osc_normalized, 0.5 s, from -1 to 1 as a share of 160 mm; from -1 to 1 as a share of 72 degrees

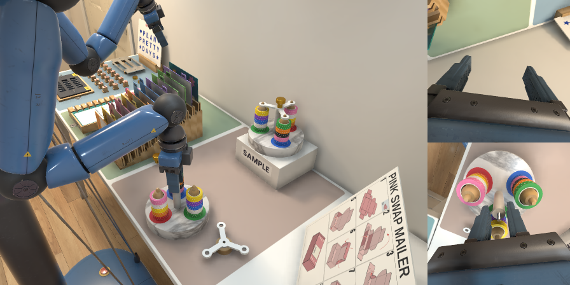R 262 -234 982, 0 0 -100, 72 69 0, 31. L 574 349 1166, 44 11 -89, 36 89 29, 94. Base. Camera -50 -795 1573, 50 64 -58, 79 -61 1

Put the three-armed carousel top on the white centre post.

[0.006, -0.013, 0.097, 0.000, 0.000, 0.036, 0.35, 0.000, 0.000, 0.000, 0.000, 0.000, 0.000, -1.00, 0.000, 0.000, 0.000]
